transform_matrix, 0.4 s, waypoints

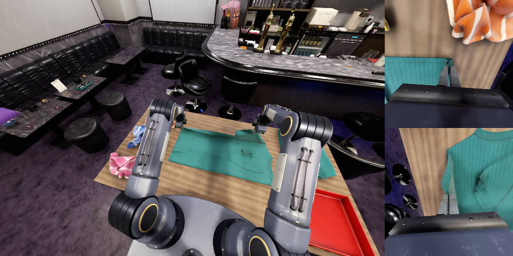R 667 -249 157, 22 0 -97, -97 0 -22, 2. L 661 259 60, 22 0 -97, 97 0 22, 5. Base. Camera 50 19 818, 62 16 -76, 25 -97 0
right matrix: -0.004 -0.975 0.224 0.667 -1.000 0.004 -0.001 -0.249 0.000 -0.224 -0.975 0.157; gripper: 0.002
left matrix: 0.003 0.974 0.225 0.661 1.000 -0.003 -0.002 0.259 -0.001 0.225 -0.974 0.060; gripper: 0.005
base: 0.000 0.000 0.000

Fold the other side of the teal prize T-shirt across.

right matrix: 0.005 -0.970 0.241 0.657 -1.000 -0.006 -0.003 -0.249 0.004 -0.241 -0.970 0.157; gripper: 0.000
left matrix: 0.003 0.971 0.240 0.658 1.000 -0.004 0.003 0.259 0.003 0.240 -0.971 0.061; gripper: 0.007
